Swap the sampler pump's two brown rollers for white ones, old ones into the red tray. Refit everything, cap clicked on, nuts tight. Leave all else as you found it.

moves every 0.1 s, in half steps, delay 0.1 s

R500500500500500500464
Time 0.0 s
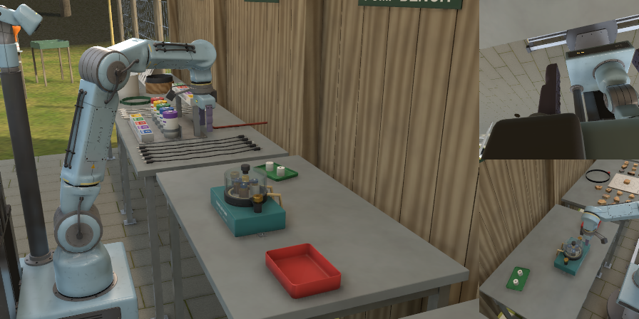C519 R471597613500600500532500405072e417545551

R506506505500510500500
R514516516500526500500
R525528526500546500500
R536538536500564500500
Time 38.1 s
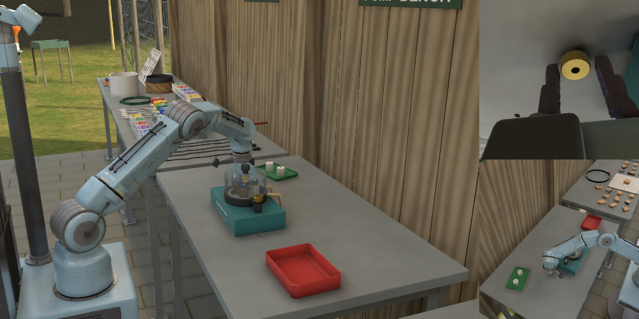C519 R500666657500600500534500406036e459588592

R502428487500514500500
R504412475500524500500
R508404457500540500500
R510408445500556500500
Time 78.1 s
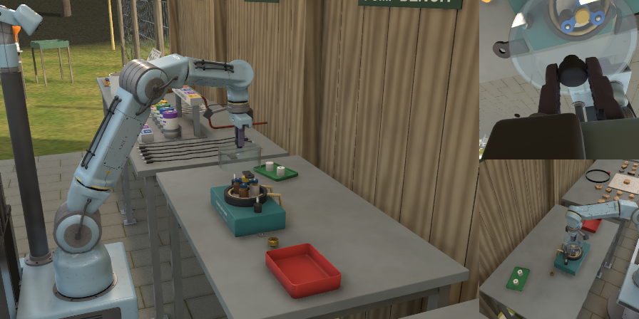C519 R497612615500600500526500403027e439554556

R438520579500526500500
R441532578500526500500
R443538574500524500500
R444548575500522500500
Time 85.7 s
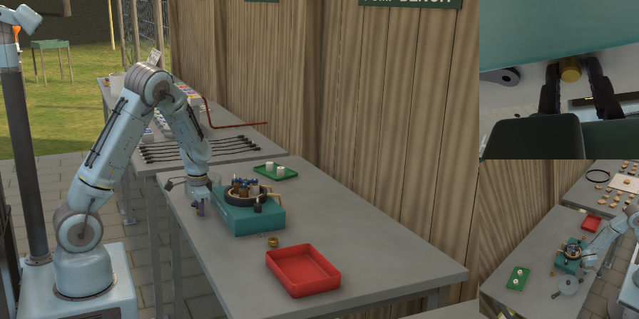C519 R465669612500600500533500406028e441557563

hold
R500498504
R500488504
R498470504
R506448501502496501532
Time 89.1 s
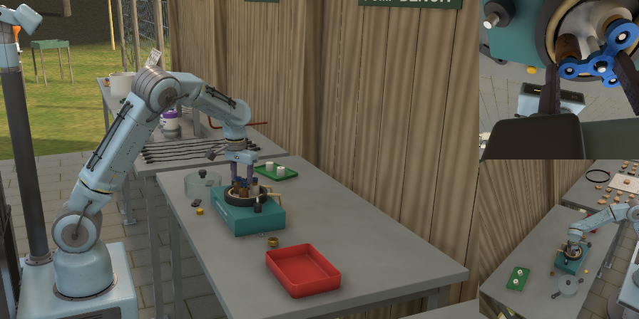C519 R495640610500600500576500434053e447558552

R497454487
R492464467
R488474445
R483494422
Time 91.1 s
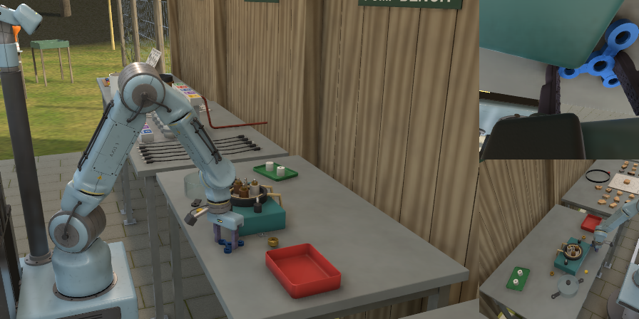C519 R484669561500600500576500435053e442553533

hold
hold
R500502500500500500510
R500502500500500500507
hold
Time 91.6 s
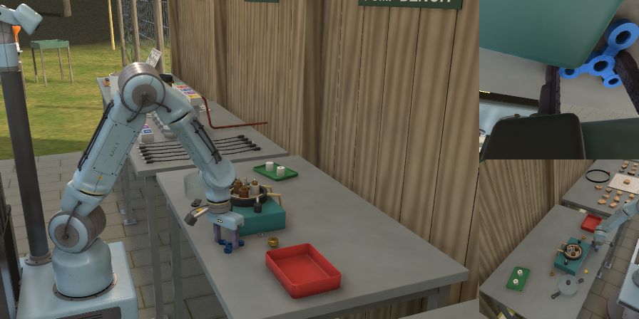C519 R484670561500600500576500435059e442553533

hold
hold
R499500502
R496496504
R497476505
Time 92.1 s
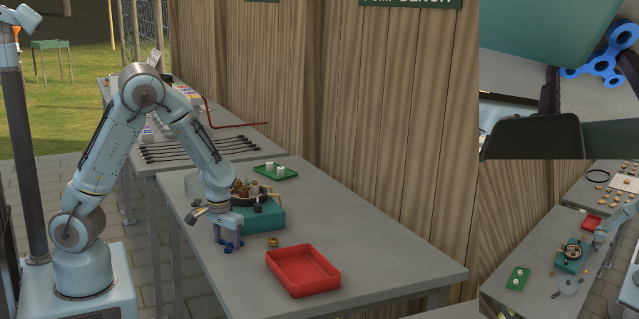C519 R484669561500600500576500435060e442553533

R502454510500500500466
R513432529500504500500
R522422549500506500500
R528420565500508500500
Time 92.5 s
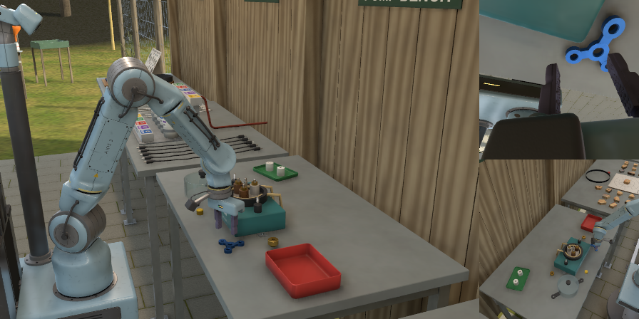C519 R485658566500600500575500434041e436550534

R530426573500510500500
R536432581500510500500
R537438583500510500500
R536452585502510501500
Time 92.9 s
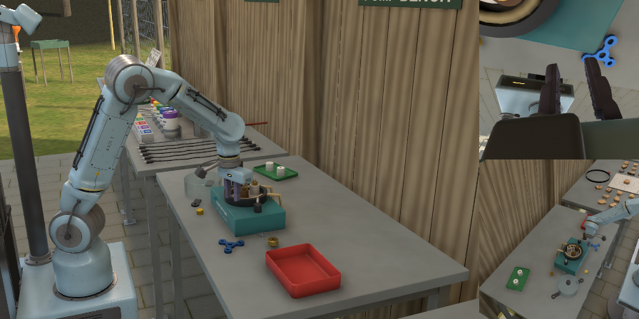C519 R492642582500600499570499429026e434549539

R535468582502510501500
R529496564500508500500
R518522540500506500500
R509536518
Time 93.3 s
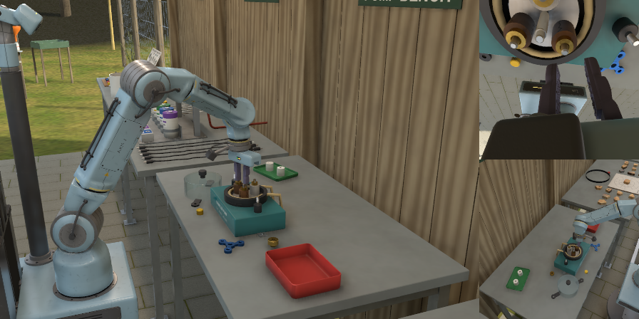C519 R499637597500600500565500424026e442554546

R504540506500502500495
R503526499e515510496
R504510496
hold
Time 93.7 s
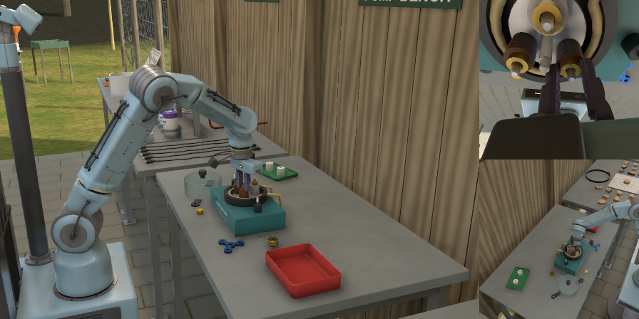C519 R500644599500600500564500423021e447557548

hold
R500500500500500500490
hold
hold
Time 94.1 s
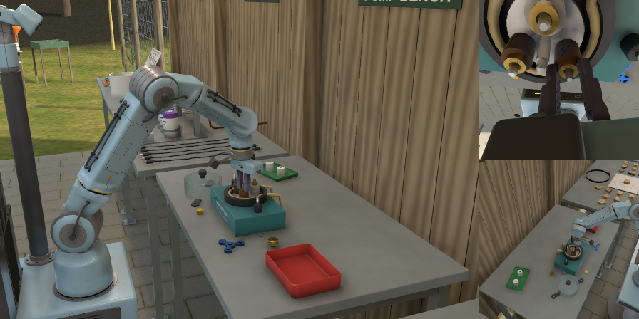C519 R500644598500600500564500423019e447557547

hold
hold
hold
R500482500
R498466499
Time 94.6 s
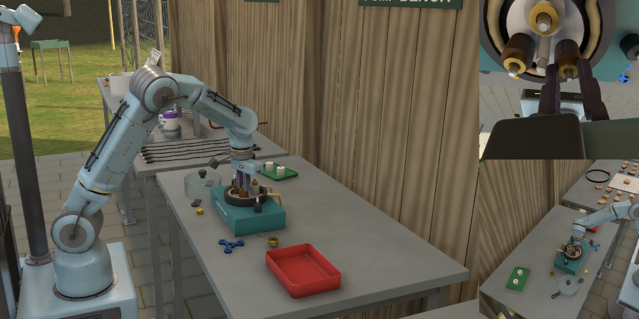C519 R500644598500600500564500423018e447557547

R496456498
R491458496500502500500
R480474486500506500500
R468500475500510500500
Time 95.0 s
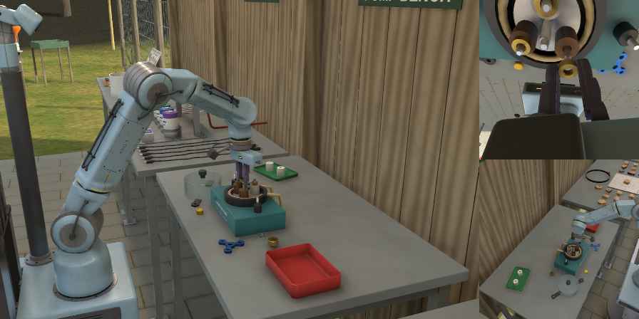C519 R499636598500600500564500423018e443554547

R454532466500514500500
R445556461500518500500
R445572459500518500500
R445578459500518500500
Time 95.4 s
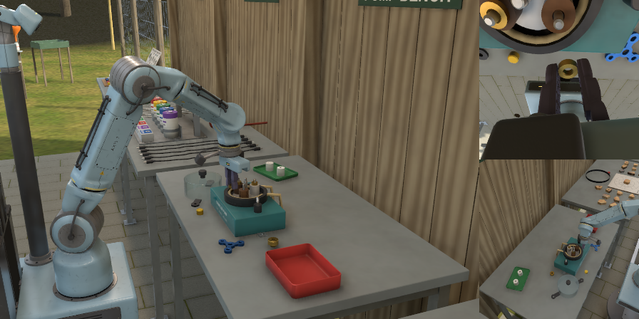C519 R490641591500600500555500417018e436550544

R447582462500518500500
R454582466500514500500
R466576474500510500500
R479560485500508500500
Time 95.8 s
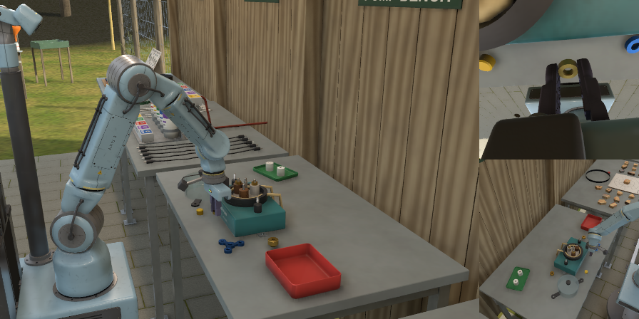C519 R479659583500600500544500410018e435550544

R490542493
R497524496
R500512500
hold
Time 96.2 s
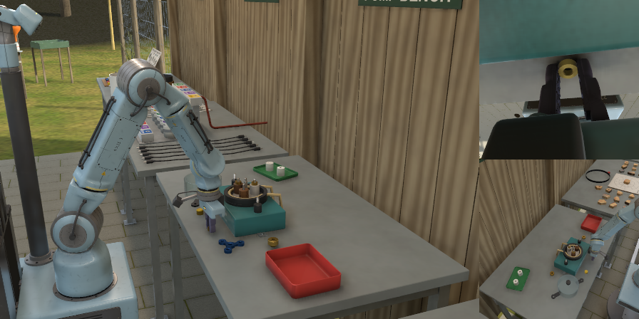C519 R476669581500600500541500409018e440553546

hold
R500500500500500500510
R500500500500500500507
hold
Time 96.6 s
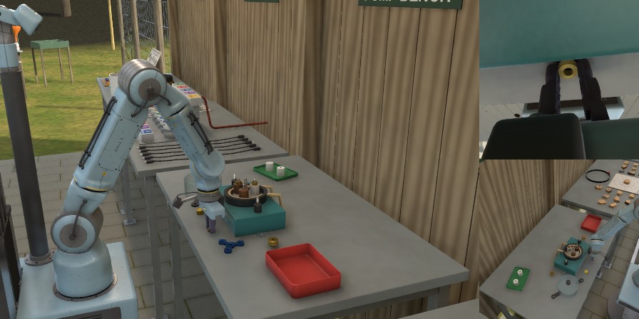C519 R476670581500600500541500409019e440553546

hold
R499500502
R498498504
R499486506
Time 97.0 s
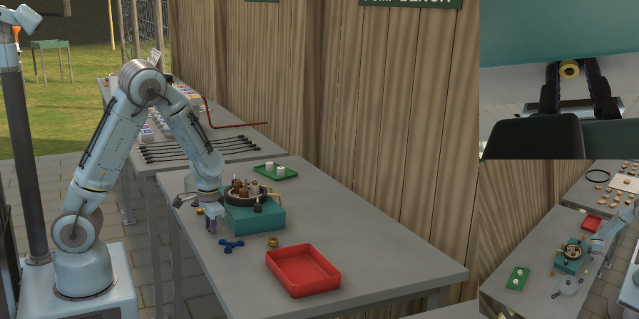C519 R476670581500600500541500409026e440553546

R502464505
R507440513500504500500
R520422528500508500500
R530416542500512500500e479490498
